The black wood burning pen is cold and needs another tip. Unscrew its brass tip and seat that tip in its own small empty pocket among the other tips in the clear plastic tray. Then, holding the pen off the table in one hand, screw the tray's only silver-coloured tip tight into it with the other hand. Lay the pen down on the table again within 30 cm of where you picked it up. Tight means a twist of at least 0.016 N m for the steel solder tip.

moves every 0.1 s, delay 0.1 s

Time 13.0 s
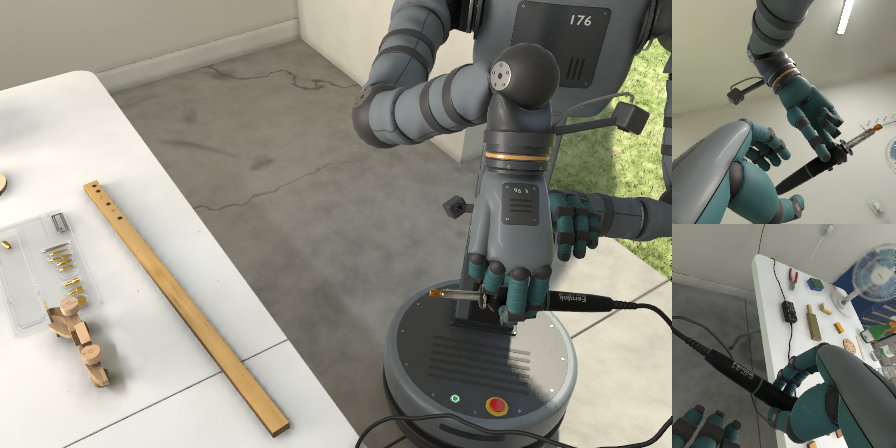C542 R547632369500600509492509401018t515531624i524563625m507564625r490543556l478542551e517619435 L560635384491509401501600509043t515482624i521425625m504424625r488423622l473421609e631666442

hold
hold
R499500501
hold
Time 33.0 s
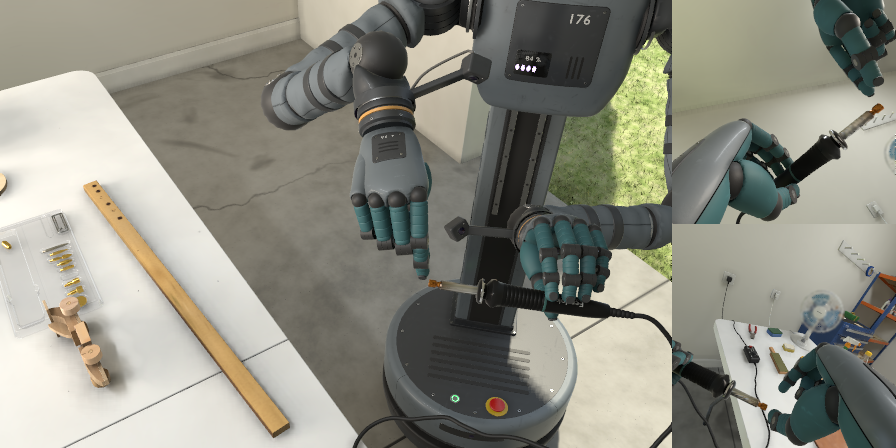C542 R524624375522594472486475404011t514528624i515566625m507543574r490540566l478539559e489624455 L558633370491509401502600509015t515470624i521439625m504440626r488442622l472443609e629661436

R501494491528503497500
R501495492525502498500
R500497493522502498500 L501499501
R501498496515502499500
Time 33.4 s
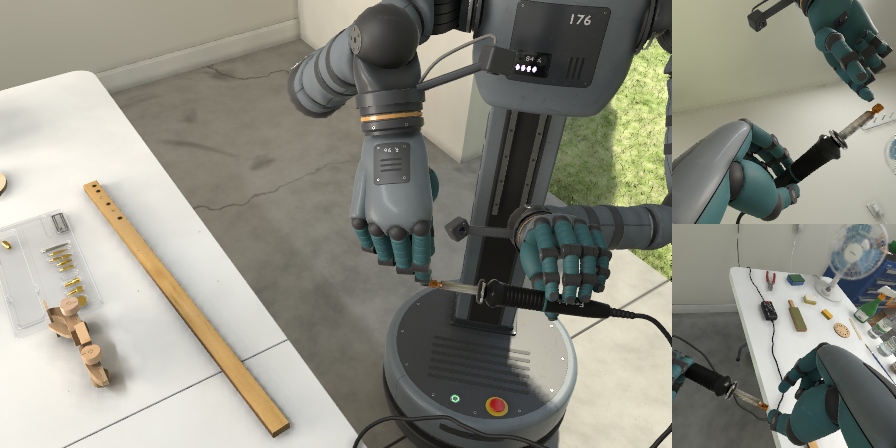C542 R525622372525596512483517403011t514528624i515566625m507543574r490540566l478539559e502609442 L558633370491509401502600509015t515470624i521439625m504440626r488442622l472443609e629661436

hold
hold
hold
hold
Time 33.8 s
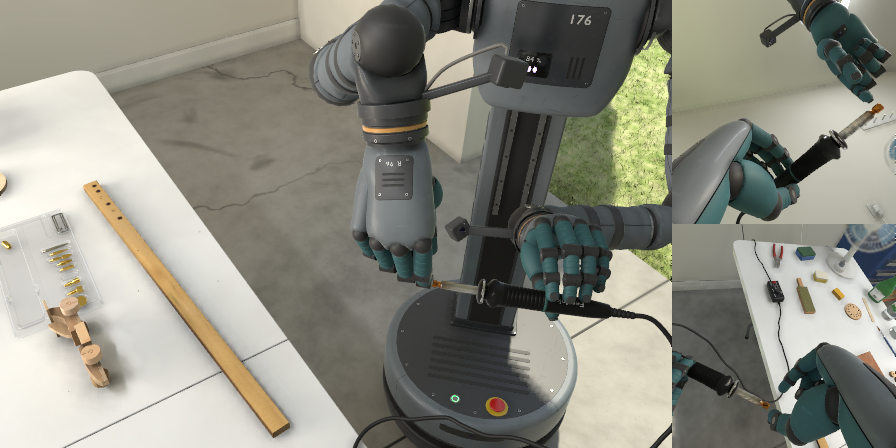C542 R525622372526594521482526405011t514528624i515566625m507543574r490540566l478539559e504606440 L558633370491509401502600509015t515470624i521439625m504440626r488442622l472443609e629661436

hold
R502507502t500503500i500497500
R503514504500500499500t501504499i501495499
R504515504t500502500i500498500
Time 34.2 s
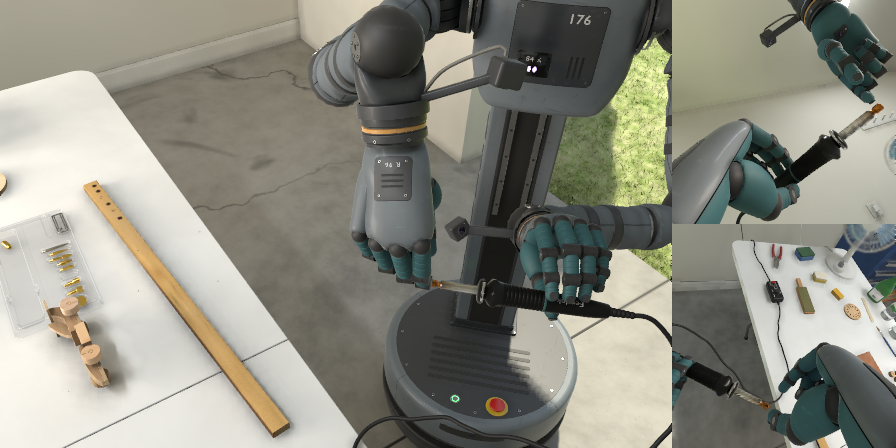C542 R525624372526594521482526405009t515530624i515565626m507543574r490540566l478539559e503609441 L558633370491509401502600509015t515470624i521439625m504440626r488442622l472443609e629661436

R504513504t500503499i500497499
R504511504t501506499i501494499m500500498r500500498l501500498
R504509503t501500500i500499500m500500501r500500501l501500500
Rt500503499i500497499m500500499r500500499l501500500
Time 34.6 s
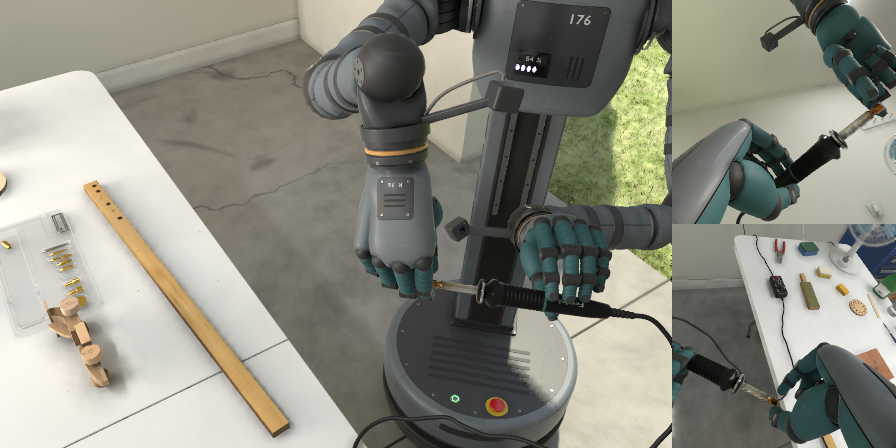C542 R526630373527594521482526405002t515534623i516559624m507543573r490540565l479539558e502614442 L558633370491509401502600509015t515470624i521439625m504440626r488442622l472443609e629661436

Rt499496501i499504501m500500501r500500501l500500501
hold
R501500502t500497501
hold
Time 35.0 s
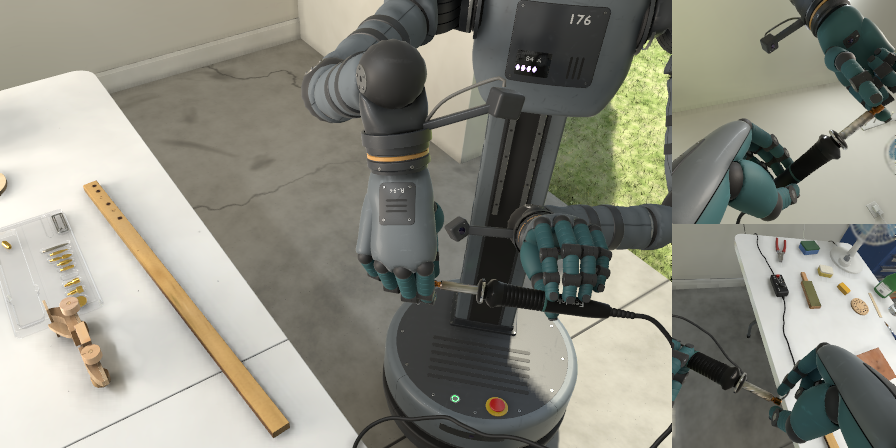C542 R527631374527594521482526405006t515531624i515562625m507543574r490540566l479539559e502614442 L558633370491509401502600509015t515470624i521439625m504440626r488442622l472443609e629661436

hold
Rt500503500i500497500
Rt500505500i501495500
Ri501495500
Rt500504500i501495500
Rt500504500i500495500
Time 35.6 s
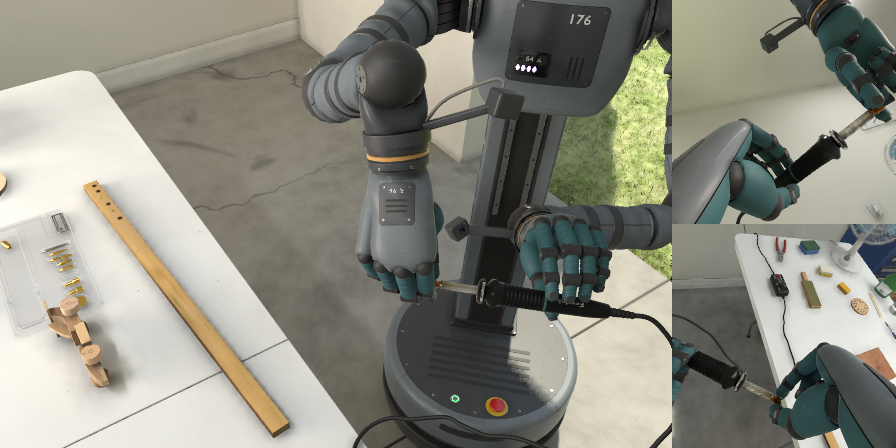C542 R527631374527594521482526405000t515536624i516558626m507543574r490540566l479539559e501614442 L558633370491509401502600509015t515470624i521439625m504440626r488442622l472443609e629661436

Rt500504500i500495500
Rt500503499i500496499
Rt501507497i502492496m500500498r500500498l500500498 Lm500505498r501504498
Rt501509497i502492496m500500497r500500497
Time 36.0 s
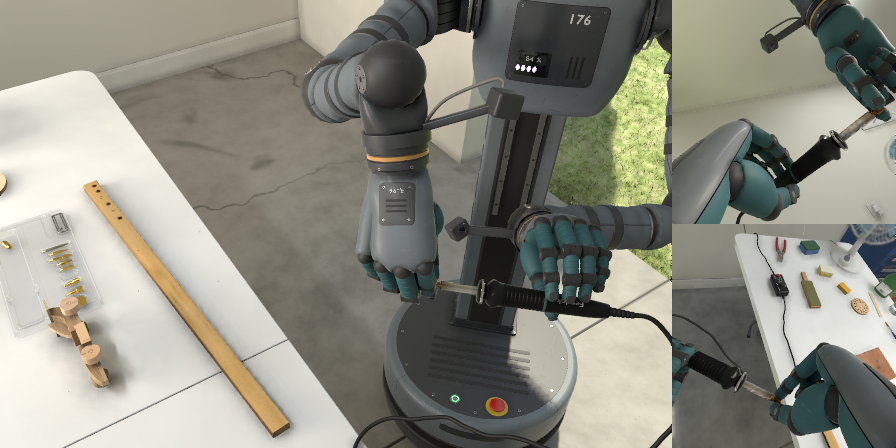C542 R527631374527594521482526405000t515536625i516556626m507543574r490540566l479539559e502614442 L558633370491509401502600509015t515470624i521439625m504440626r488442622l472443609e629661436

Rt501510497i502491497m500500497l501500497
Rm500500497r500500497
Ri501490497m500500497r500500497l501501498
Rm500500497l500500498
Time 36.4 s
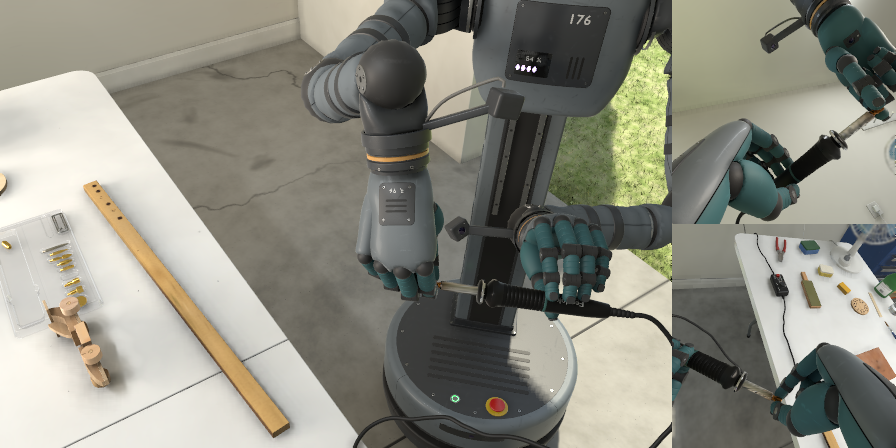C542 R526631374527594521482526405000t515538624i517556626m507543570r490540562l479539556e502614442 L558633370491509401502600509015t515470624i521439625m504440626r488442621l472443609e629661436

Rt501511496i502488495m500500497r500500497l500500498 Lr500503499
R501499501498500500500t502519493i504480492m500500497l500500498
R501499502495500500500t503525489i505475488m500500497r500501498l500501498
R501499503492500501500i505475488m500500497r500501498l500501498
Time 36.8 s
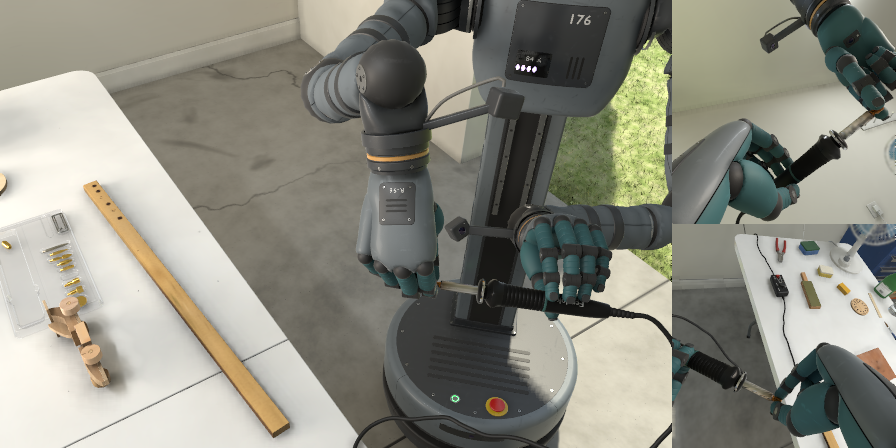C542 R527631374527594520482525405000t515538624i516555625m507544567r490540559l479540554e501614442 L558633370491509401502600509015t515470624i521439625m504440626r488442621l472443609e629661436

R501499503490500502500t503525489m500501498
R501499503486500503500m500501498r500501498l500501499
R502499504483500503500l500501499e483514517
R502500505481500503500e483516519
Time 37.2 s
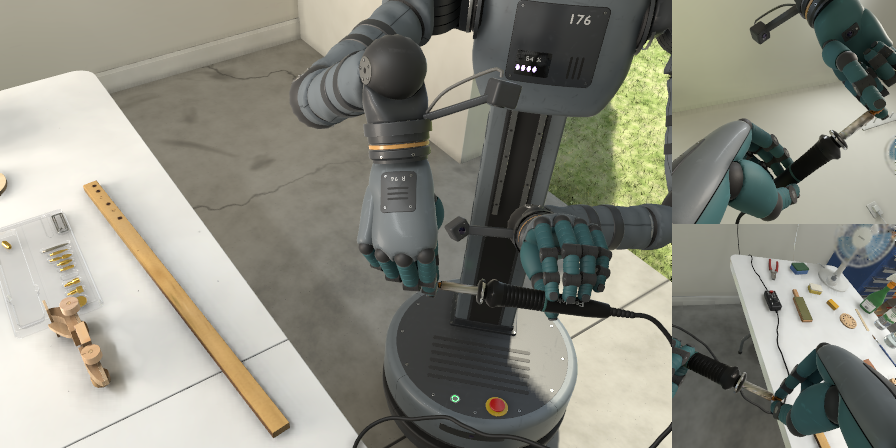C542 R527631374523597501481505402000t515538624i516555626m507545564r490541557l478541552e494621449 L558633370491509401502600509015t515470624i521439625m504440626r488442621l472443609e629661436

R502500505481499504500r499501499
R502500504482499504500
R502500504482499503500
R502501504481499503500
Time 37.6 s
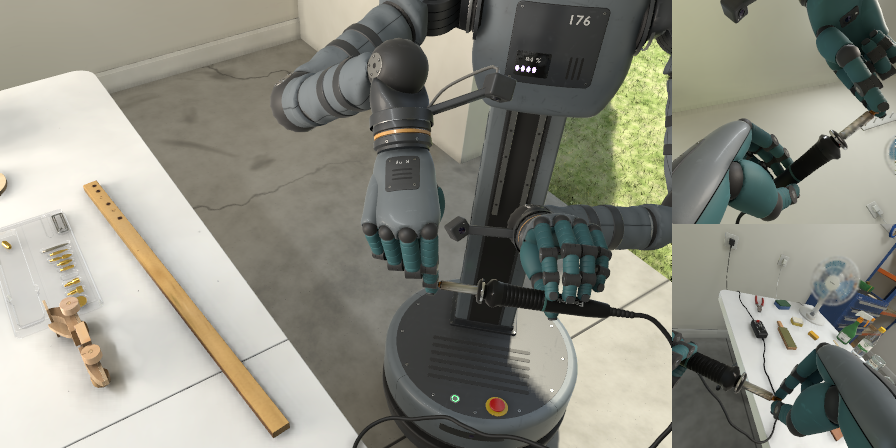C542 R527631374518595477483480404000t515538624i516555626m507545563r490542556l478542551e490627455 L558632370491509401502600509015t515470624i521439625m504440626r488442621l472443609e629662436

R501501504481499503500
R501501504482499503500
R502501504482500503500
R502501504483500503500
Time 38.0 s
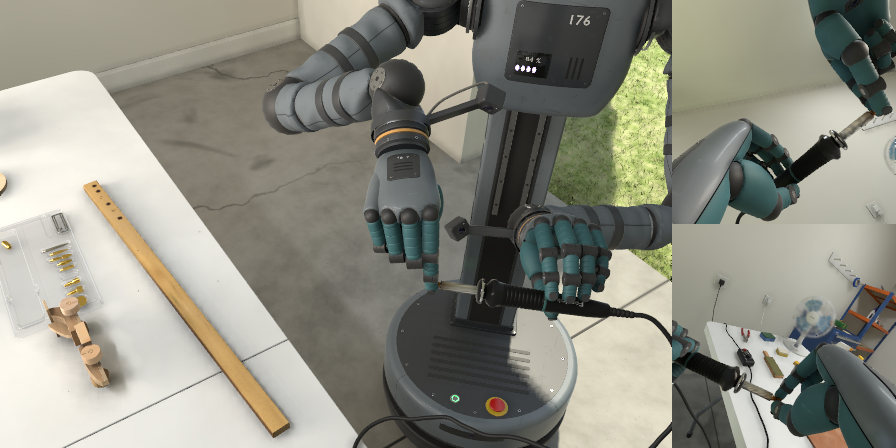C542 R527631375515586451486452413000t515538624i516555626m507545563r490542556l478542551e486635465 L558633370491509401502600509015t515470624i521439625m504440626r488442621l472443609e629661436

R502502503484499503500
R502502502487499503500
R502501502491500502500
R501500502495500501500
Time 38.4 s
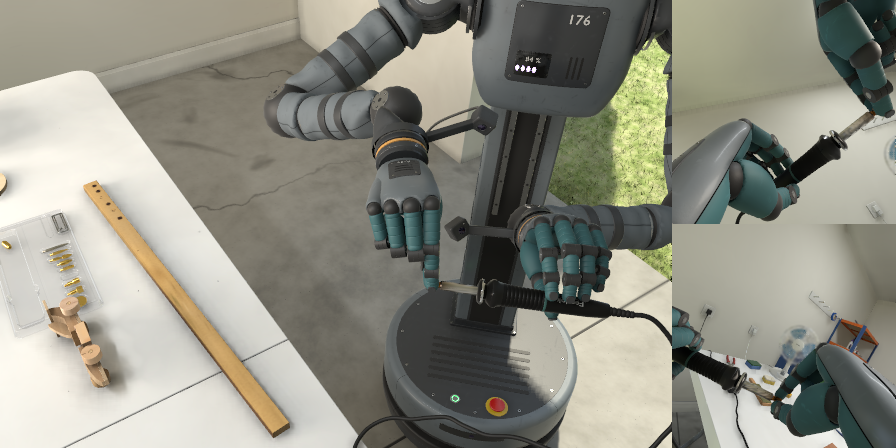C542 R527631375512572432489433427000t515538624i516555626m507545563r490542556l478542551e485642473 L558633370491509401502600509015t515470624i521439625m504440626r488442621l472443609e629661436

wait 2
Rt502519493i504481492r500501500
Rt500506498i501493498
Rt500499500i500501500r500499500
Rt500499500i500501500r500499500
Rt500499500i500502500
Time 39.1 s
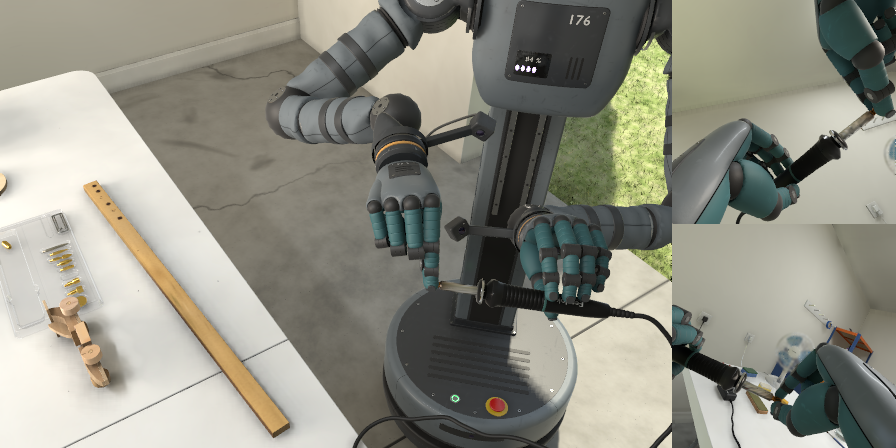C542 R527631375511569429489429430000t515536624i516556626m507545563r490542556l478542551e486644475 L558633370491509401502600509015t515470624i521439625m504440626r488442621l472443609e629661436

Rt500498500i500502500
Rt500495499i499506499m500500502r500500501l500499501
Rt500493500i499507499m500499505r500498503l500500503
Rt500495500m500499504r500499506l500499503
Rm499499507r500499504l501497504
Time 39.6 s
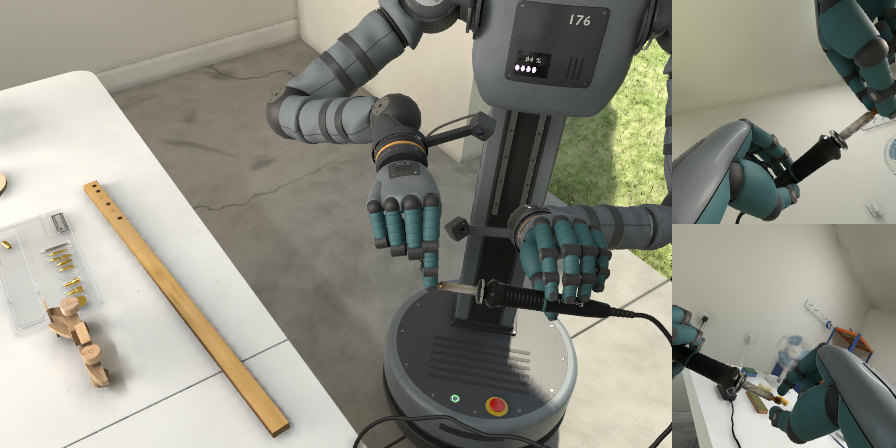C542 R527631375511569429489429430009t515530624i515563625m507544567r490540559l478541553e486644475 L558633370491509401502600509015t515470624i521439625m504440626r488442621l472443609e629661436

R501499502r500500503l501498505
R501495505m500500505r500500502l500500503
R500491509r500500502l500501503
R500489512m500500502r500500502l500500502
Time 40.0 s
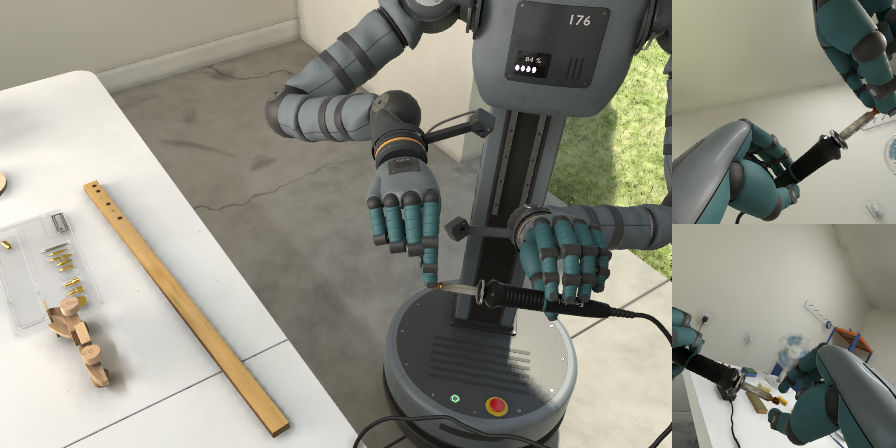C542 R527630376511569429489429430010t515529624i515565625m506543572r490540563l478539558e485643475 L558633370491509401502600509015t515470624i521439625m504440626r488442621l472443609e629661436

R500490511r500500502
R500494507r500500502
Rr500500502
Rl501500500
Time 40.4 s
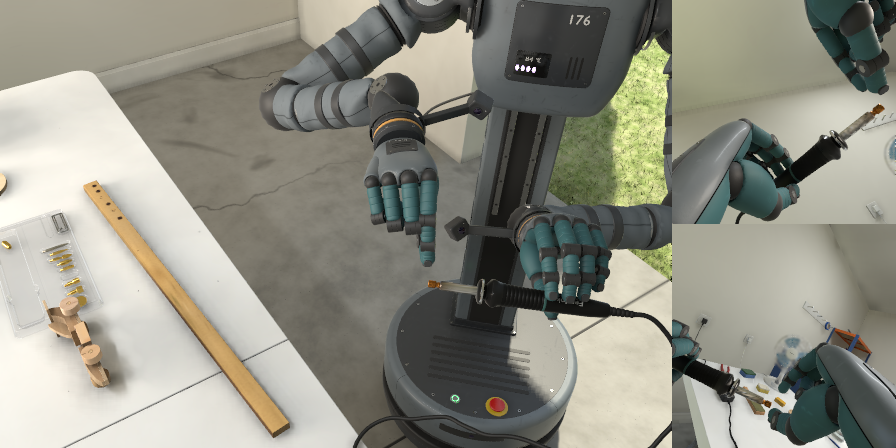C542 R526627380511569429489429430010t515529624i515565625m506543574r490540565l478539559e483641477 L558633370491509401502600509015t515470624i521439625m504440626r488442621l472443609e629661436

hold
R502500502499500499500 L503499500501501500500
R501501508497500495500 L510500496505508497500
R501502516494499490500 L518502491509515494500
R505505522491498484500 L521502489511518493500
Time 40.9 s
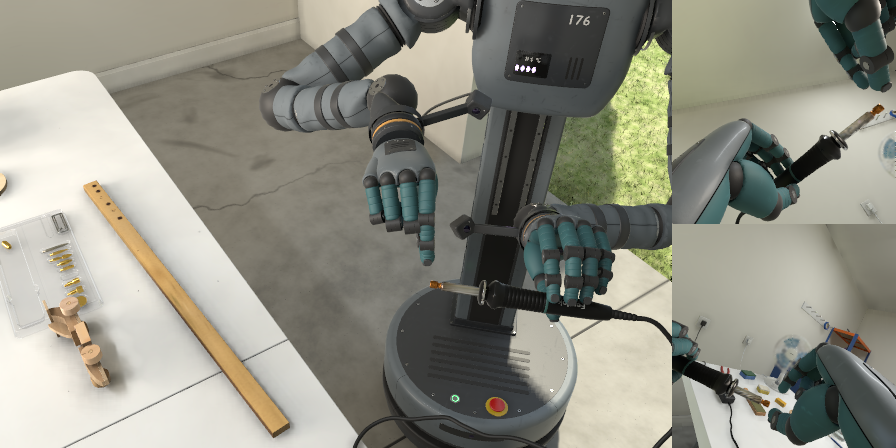C542 R526627382515566426485428432010t515529624i515565625m506543574r490540566l479539559e483644482 L561633368483515403507599514015t515470624i521439625m504440626r488442621l472443609e639660435

R508508524489497479500e512527537 L521501489511518493500
R512510520489496477500e523534534 L520501489512518493500
R516512515489496476500e536540527 L520502489512518493500
R522514509490496476500 L520502488512518494500
